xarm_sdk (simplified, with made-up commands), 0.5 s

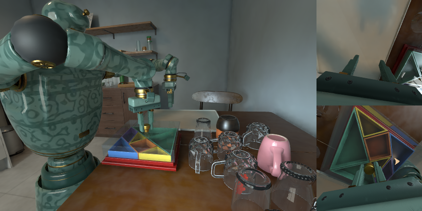R 489 14 88, -1 0 -100, -57 -82 0, 27. L 497 292 116, 0 0 -100, 20 -98 0, 60. Base. Camera 754 -465 310, -39 89 -25, 92 39 -5
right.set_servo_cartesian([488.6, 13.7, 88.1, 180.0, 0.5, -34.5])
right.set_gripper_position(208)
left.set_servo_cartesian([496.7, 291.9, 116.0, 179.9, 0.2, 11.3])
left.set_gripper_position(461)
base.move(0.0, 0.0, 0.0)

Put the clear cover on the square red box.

right.set_servo_cartesian([488.1, 13.3, 69.4, 180.0, 0.5, -34.4])
right.set_gripper_position(386)
left.set_servo_cartesian([496.6, 291.7, 116.2, 179.9, 0.0, 11.3])
base.move(0.0, 0.2, 0.0)
